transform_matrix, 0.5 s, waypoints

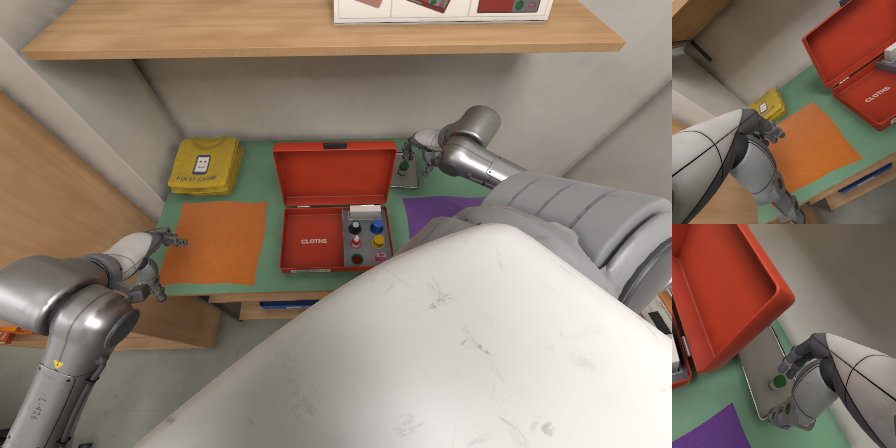R 364 -574 138, -2 -11 -99, 99 -13 0, 53, tips 13 17 135, 26 85 136, 7 85 136, -11 44 71. L 478 98 190, 0 0 -100, -81 59 0, 104, tips 9 10 133, 25 -112 135, 6 -113 135, -11 -113 131. Base. Head -40 60. Camera 104 -45 712, 39 -32 -86, -64 -77 0
right matrix: 0.128 0.992 -0.018 0.364 0.985 -0.129 -0.112 -0.574 -0.114 -0.004 -0.994 0.138; gripper: 0.053; thumb: 0.013 0.017 0.135; index: 0.026 0.085 0.136; middle: 0.007 0.085 0.136; ring: -0.011 0.044 0.071
left matrix: -0.588 -0.809 -0.003 0.478 -0.809 0.588 -0.001 0.098 0.003 0.002 -1.000 0.190; gripper: 0.104; thumb: 0.009 0.010 0.133; index: 0.025 -0.112 0.135; middle: 0.006 -0.113 0.135; ring: -0.011 -0.113 0.131
base: 0.000 0.000 0.000
head: -0.695 1.040

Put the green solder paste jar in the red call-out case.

right matrix: -0.354 0.935 -0.013 0.414 0.935 0.352 -0.049 -0.631 -0.041 -0.030 -0.999 0.142; thumb: 0.013 0.016 0.135; index: 0.025 0.085 0.136; middle: 0.007 0.086 0.136
left matrix: -0.588 -0.809 -0.004 0.478 -0.809 0.588 -0.001 0.098 0.003 0.002 -1.000 0.190
